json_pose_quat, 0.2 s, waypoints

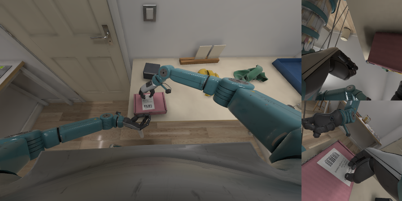R 467 4 65, 1 0 -100, -5 100 0, 24, tips 13 28 124, 22 68 125, 4 66 125. L 322 4 87, 48 -85 21, 69 52 50, 0, tips 12 -41 122, 23 -47 125, 4 -51 126. Base. Camera 110 -3 627, 50 -2 -86, -4 -100 0
{"right": {"position": [0.467, 0.004, 0.065], "rotation": [0.004, -0.023, 1.000, 0.000], "gripper": 0.024, "thumb": [0.013, 0.028, 0.124], "index": [0.022, 0.068, 0.125], "middle": [0.004, 0.066, 0.125]}, "left": {"position": [0.322, 0.004, 0.087], "rotation": [0.752, 0.449, 0.440, -0.198], "gripper": 0.000, "thumb": [0.012, -0.041, 0.122], "index": [0.023, -0.047, 0.125], "middle": [0.004, -0.051, 0.126]}, "base": [0.000, 0.000, 0.000]}

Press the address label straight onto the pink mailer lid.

{"right": {"position": [0.449, 0.001, 0.061], "rotation": [0.001, -0.024, 1.000, -0.001], "thumb": [0.014, 0.028, 0.124], "middle": [0.005, 0.067, 0.125]}, "left": {"thumb": [0.013, -0.042, 0.122], "index": [0.024, -0.051, 0.126], "middle": [0.004, -0.049, 0.125]}}
